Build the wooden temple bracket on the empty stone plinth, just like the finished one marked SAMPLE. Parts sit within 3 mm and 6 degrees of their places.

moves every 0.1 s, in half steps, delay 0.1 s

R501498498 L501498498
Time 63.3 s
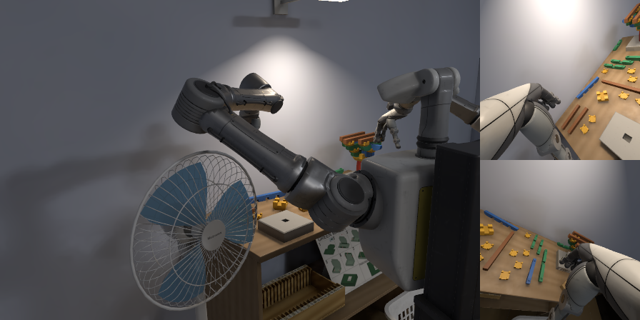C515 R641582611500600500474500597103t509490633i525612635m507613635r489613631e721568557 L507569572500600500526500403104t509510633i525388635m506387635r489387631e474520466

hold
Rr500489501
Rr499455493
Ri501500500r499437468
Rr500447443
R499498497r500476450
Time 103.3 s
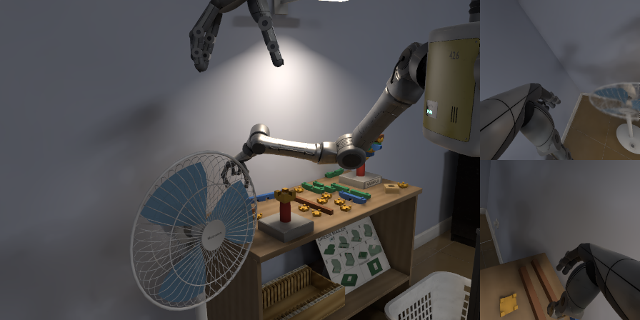C515 R489619611503600504410501543063t512511634i526590635m507591635r489543571e597580577 L499497406500600500600500498104t509510633i525388635m506387635r489387631e593448345

R464556527498536504500
R471560521498536504500
R478560518500536504500
R486556511501530503500
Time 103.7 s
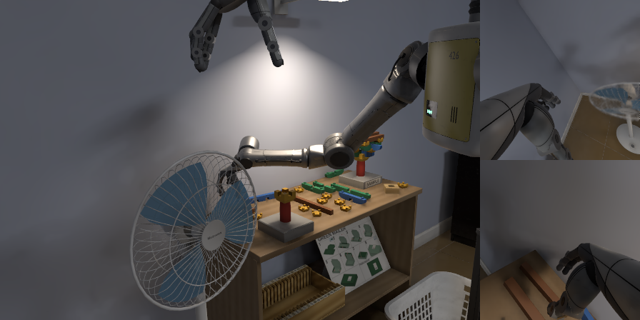C515 R482632616502600500425501566063t512511634i526590635m507591635r489543571e584578570 L499497406500600500600500498104t509510633i525388635m506387635r489387631e593448345

R492550507501526503500
R498540504501520503500
R502528501501514503500
R503514499501508503500
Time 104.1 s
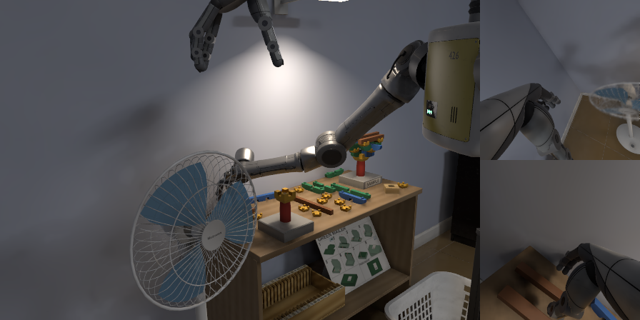C515 R480642618501600500438501578063t512511634i526590635m507591635r489543571e576574565 L499497406500600500600500498104t509510633i525388635m506387635r489387631e593449345

hold
hold
hold
hold
R503504499t501503500i500496500m500496500
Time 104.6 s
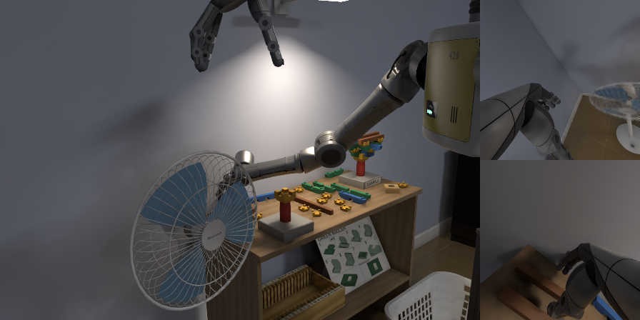C515 R480643618500600500439500580063t512511634i526590635m507591635r489543571e575574564 L499496406500600500600500498104t509510633i525388635m506387635r489387631e593449345

R502514496t501506500i500493500m500493500
R502524496t502509500i500490500m500490500
R503530499t502511500i500489500m500489500
R503524499t502510500i500490500m500489500
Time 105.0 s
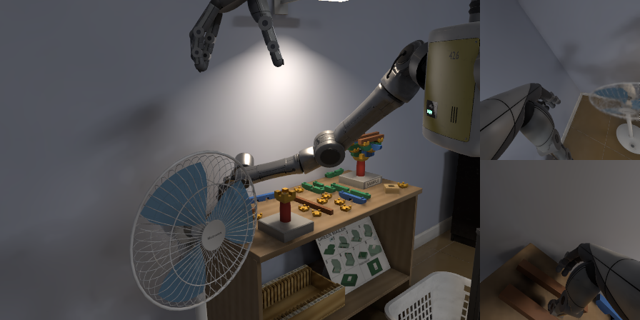C515 R479646618500600500439500580051t513517634i526583635m507584636r489543571e574573564 L499497406500600500600500498104t509510633i525388635m506387635r489387631e593449345

R503512499t501508500i500495500m500495500
Rt500503500i500497500m500496500
Rt500499500i499500500m500499500
Rt500503499i500497499m500496499
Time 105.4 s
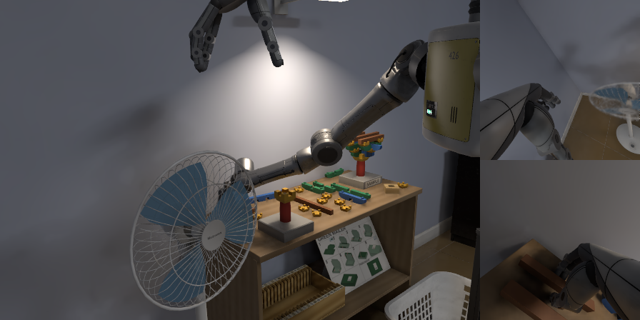C515 R479650618500600500439500580031t515527634i526574635m507574636r489543571e571572563 L499497406500600500600500498104t509510633i525388635m506387635r489387631e593449345

Rt500501500i500499500m500499500
Rt500502500m500499500
Rt500506499i500498500m499498499r500500499
Rt500502500i500498500m500497500r500500501
Rt500503500i500496500m500495500r500500501
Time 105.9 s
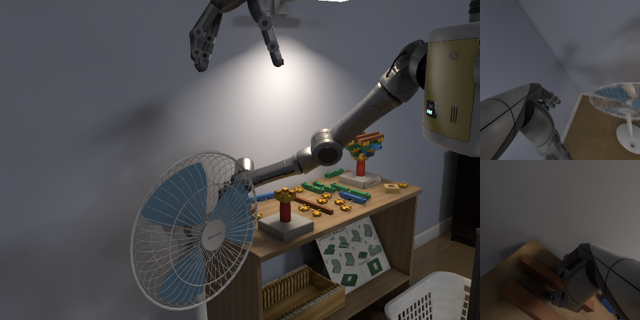C515 R479650618500600500439500580025t515531633i526572635m507571635r489543571e572572563 L499497406500600500600500498104t509510633i525388635m506387635r489387631e593449345

Rt500502501i500496501
Ri500496500m500495500
Rt501503500i500495500m500495500
Rt501505500i500494500m500495500
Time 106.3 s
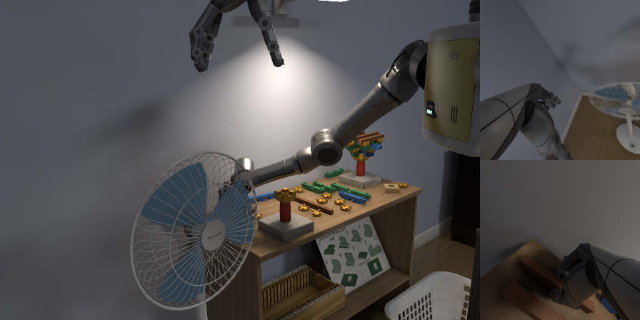C515 R479650618500600500439500580018t516533634i526567636m507566635r489543572e572572563 L499497406500600500600500498104t509510633i525388635m506387635r489387631e593449345

Rt500501500i500495500m499500500
Rt500501500i500499500m500499500
Rt501510497i499496498m500495498r500500498
Rt502518494i498492496m500491496r500500497
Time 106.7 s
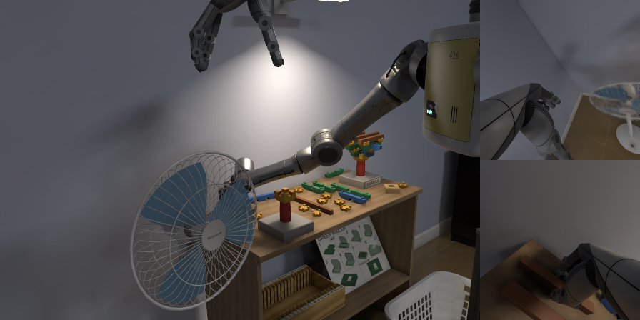C515 R479650618500600500439500580016t516533635i526564636m507565636r489543572e572572563 L499497406500600500600500498104t509510633i525388635m506387635r489387631e593448345

Rt502523492i498489496m499490495r500500497
Rt502521492m499490495r500500497
R503488499t502521493r500500497
R503474499t502521493r500500497
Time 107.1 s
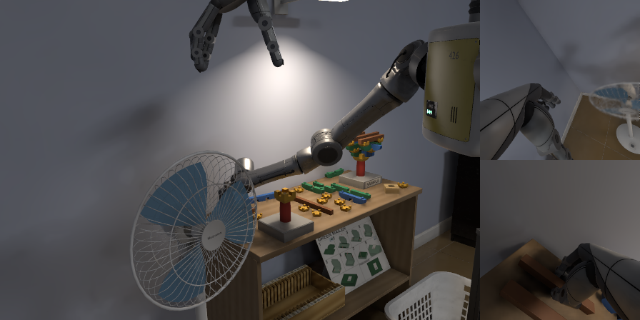C515 R479650618500600500439500580012t516535634i526564635m507564635r489543568e572572563 L499497406500600500600500498104t509510633i525388635m506387635r489387631e593449345

R518462505500506500500t502521493r500500497
R542456514500514500500t502521493r500501497
R570454526499522502500t502521493r500501497
R589460536499528502500t502521493r500501497
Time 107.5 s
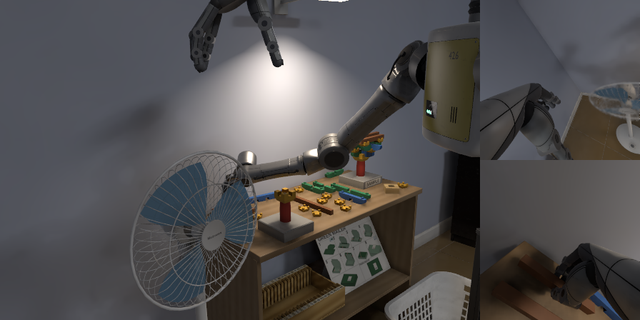C515 R485642620500600500445500583012t516535634i526564635m507564635r489544564e578576565 L499497406500600500600500498104t509510633i525388635m506387635r489387631e593449345

R603468541498530499500t502521493r500501498
R606474542498532499500t502521493r500501498
R605478540498532499500t502521493r500501499
R605480540499532497500t502521493r500501499
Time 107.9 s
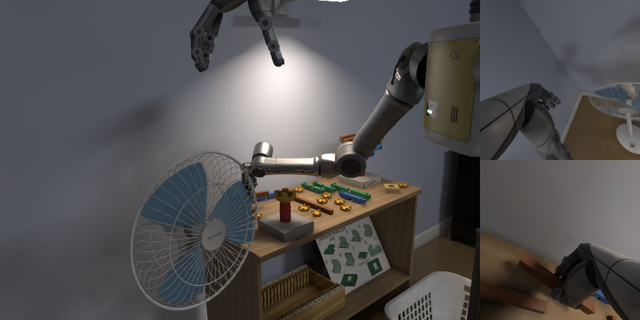C515 R506636628498600499465500594012t516535634i526564635m507564635r489545561e594585567 L499496406500600500600500498104t509510633i525388635m506387635r489387631e593448345

R607482541501532498500t502521493e556516508
R610484540501532498500t502521493e556514508
R610486540499532497500t502521493e551514506
R609490537498532499500t502521493e548514502
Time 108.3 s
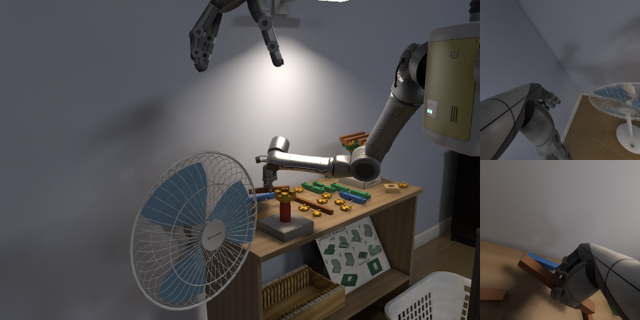C515 R528632637499600499487500599012t516535634i526564635m507564635r489546560e608589568 L499496406500600500600500498104t509510633i525388635m506387635r489387631e592448345

R610494535498532499500t502521493
R611496533499532497500t502521493
R613500530499532497500t502521493
R612506523499532497500t501521493
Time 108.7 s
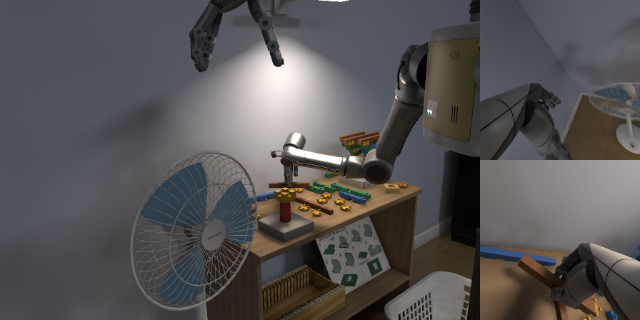C515 R551631644499600499510502599012t516535634i526564635m507564635r489546560e619592567 L499496406500600500600500498104t509510633i525388635m506387635r489387631e592448345

R614510519501532498500t501521493
R614514515501532498500t501521493e548508489
R614514513499532497500t501521493e549506491
R614506515499532497500t501521493
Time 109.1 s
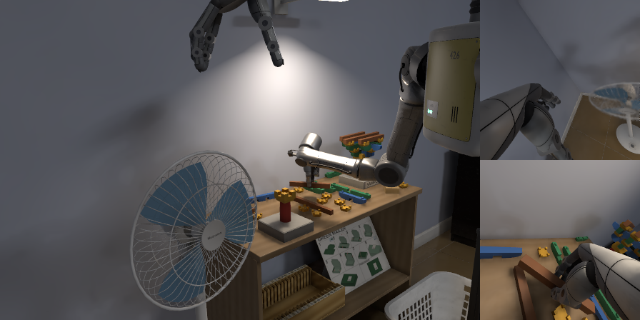C515 R575634648499600499533502594012t516535634i526564635m507564635r489546560e630595565 L499496406500600500600500498104t509510633i525388635m506387635r489387631e592448345

R612498518501532498500t501521493
R610490522501532498500t501521493
R612490523501532498500t501521493
R613494521501530498500t501521493e538496504
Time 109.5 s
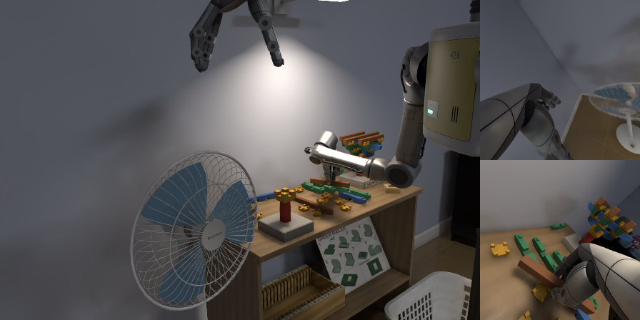C515 R598633652499600499554501584012t516535634i526564635m507564635r489546560e639596563 L499496406500600500600500498104t509510633i525388635m506387635r489387631e592448346

R612500518501530498500t501521493e541496503
R613508512501530498500t501521493e537496498
R612518505501532498500t501521493e533498492
R607528500501532498500t501521493
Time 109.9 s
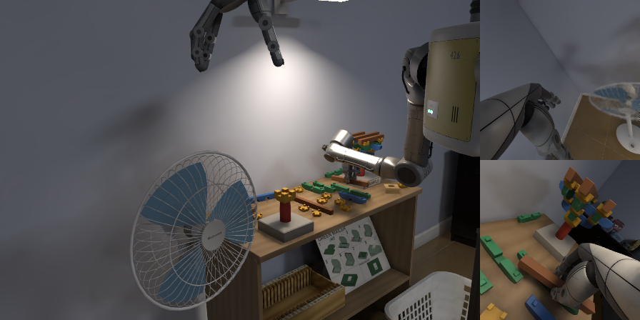C515 R622634656499600499571501570012t516535634i526564635m507564635r489546560e647595562 L499496407500600500600500498104t509510633i525388635m506387635r489387631e592448346

R596538497501526498500t501521493
R577540494500516500500t501521493
R557538493t501521493m499490496
R536534496t501521493
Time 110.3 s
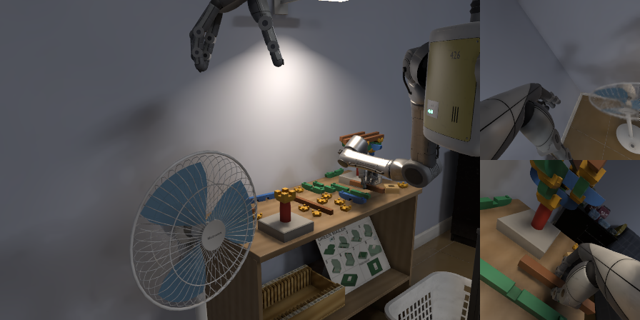C515 R640643655499600499582501558012t516535634i526564635m507564635r489546560e653595559 L499496407500600500600500498104t509510633i525388635m506387635r489387631e592448346

R520528496t501521493
R507520499t501521493
R503514499t501521493i498489496
R500510500t501521493
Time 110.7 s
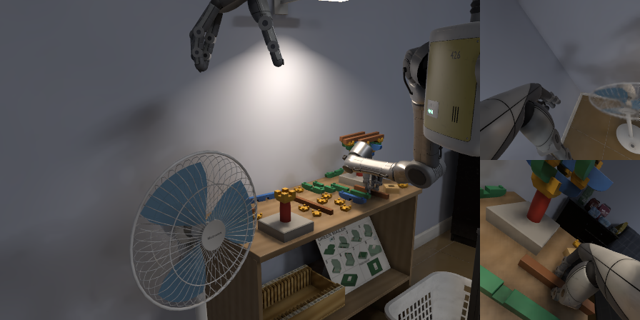C515 R644648655500600499582501558012t516535634i526564635m506563635r489546560e655595558 L499496406500600500600500498104t509510633i525388635m506387635r489387631e592448346

R501506498t501521493
R500504500t501521493
Rt501521493
Rt501521493
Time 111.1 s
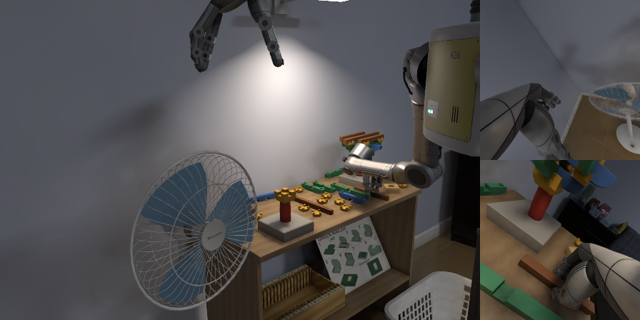C515 R644650655500600499582500558012t516535634i526564635m506563635r489546560e655595558 L499496406500600500600500498104t509510633i525388635m506387635r489387631e592448346

R501500498t501521493
Rt501521493
Rt501521493
Rt500511497i499494498m500495498
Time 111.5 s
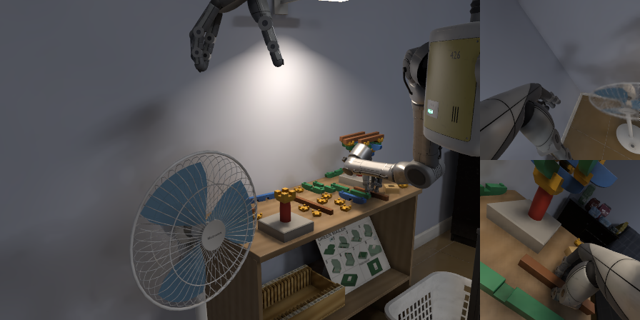C515 R644650655500600500582500558012t516535634i526564635m506563635r489546560e655595558 L499496406500600500600500498104t509510633i525388635m506387635r489387631e592448346

Rt500499500i500499500m500499500
Ri500501500m500501500
hold
Rt500500499i500501500m500501500
Ri500502500m500501500
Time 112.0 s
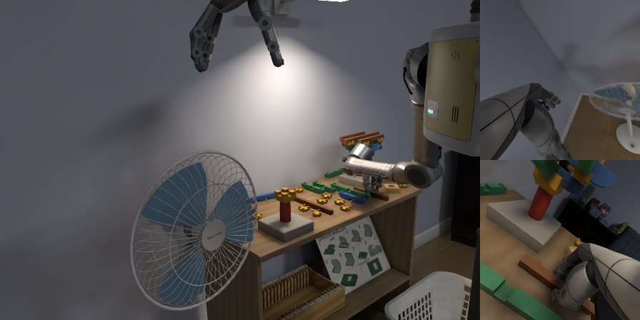C515 R644650655500600500582500558016t516532634i526565636m506565636r489546560e655595558 L499497406500600500600500498104t509510633i525388635m506387635r489387631e592448346

Rt499496500i500506500m500506500r500500501
Rt499495501i500508500m500507500r500498505
Rt499496501i500508500m500505500r500499506
Rt500499500r500499506
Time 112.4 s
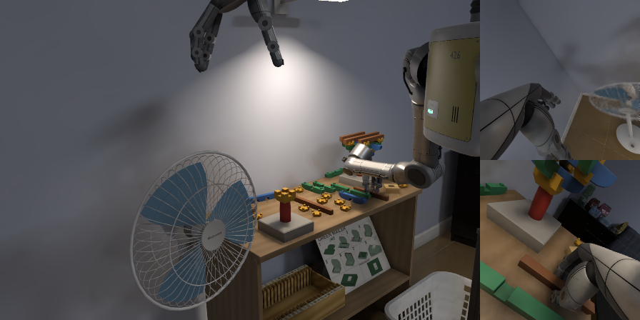C515 R644650655500600500582500558024t515529634i526570635m506570635r489546562e655595558 L499497406500600500600500498104t509510633i525388635m506387635r489387631e592448346

R503492499t500501500i500501500r500499506
R501480498t500502500i500498500
R493464501r500499503
R482448504i500498500
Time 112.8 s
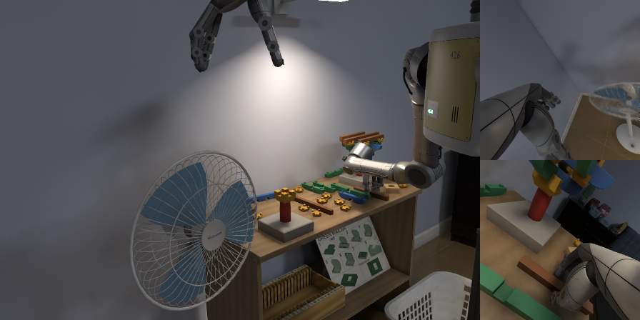C515 R644648655500600500582500558027t515529634i526574635m506571636r489544570e655595557 L499496407500600500600500498104t509510633i525388635m506387635r489387631e592448346

R456442512500494500500r500500501e487496522
R424448518499484497500e477494533
R402458520497474496500
R394464523496470498500
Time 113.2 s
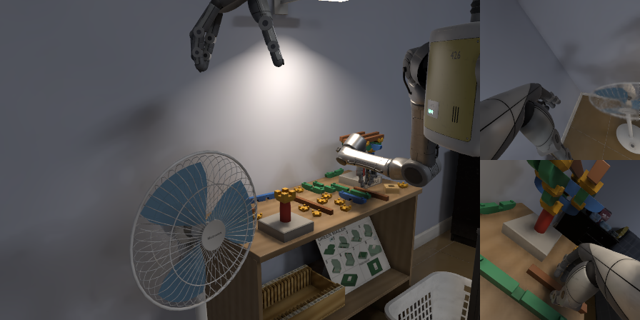C515 R634638657500600500578500562025t515530634i526572635m506571636r489543571e652594562 L499496406500600500600500498104t509510633i525388635m506387635r489387631e592448346

R392468524496470498500
R391472521496470498500
R391472517498468499500
R393472513499468497500e453484535
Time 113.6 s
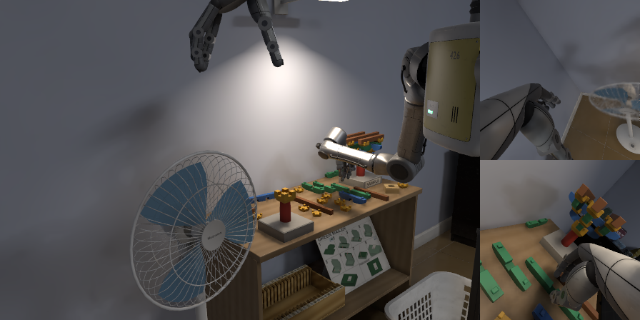C515 R611631662503600497563500578025t515530634i526572635m506571636r489544571e642593570 L499497407500600500600500498104t509510633i525388635m506387635r489387631e592448346

R391472508499470497500e452482534
R387474501499470497500e447484529
R389476489498468499500
R391480476498468499500
